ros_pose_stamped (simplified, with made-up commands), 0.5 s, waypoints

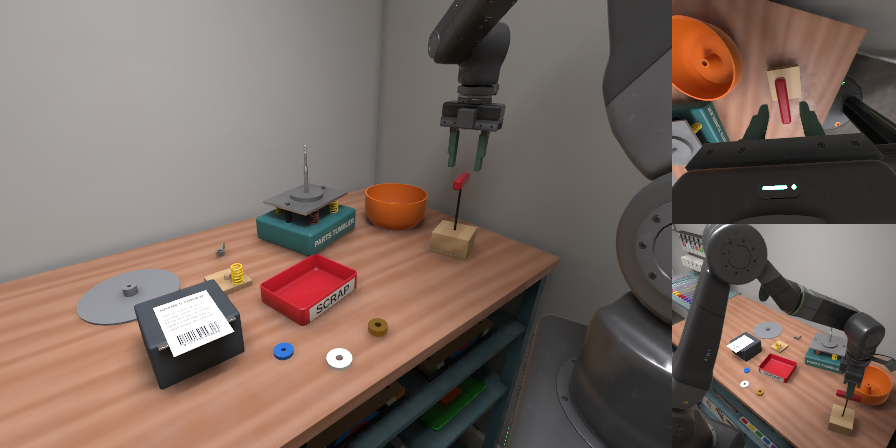R 369 -420 204, 0 0 -100, -100 3 0, 44. Base. Camera 183 348 402, 50 -76 -42, -83 -56 0
pose: {position: {x: 0.3691, y: -0.4197, z: 0.2038}, orientation: {x: 0.696, y: -0.718, z: 0.000, w: 0.002}}
gripper: {position: 0.0437}
base: {forward: 0.0000, left: 0.0000, turn_left: 0.000}

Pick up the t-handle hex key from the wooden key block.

pose: {position: {x: 0.3697, y: -0.4174, z: 0.1486}, orientation: {x: 0.716, y: -0.698, z: -0.016, w: -0.002}}
base: {forward: -0.0001, left: 0.0001, turn_left: 0.000}
